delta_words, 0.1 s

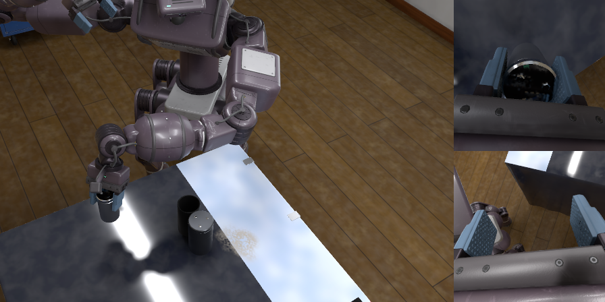R -329 781 1259, 69 58 -44, -55 1 -84, 94. L -259 1025 783, -12 93 -36, -95 0 31, 52. Camera 1171, 4 72 69, 100 -5 0

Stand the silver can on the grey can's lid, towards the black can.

R right 0 L up 1 tipaway 0 close 10
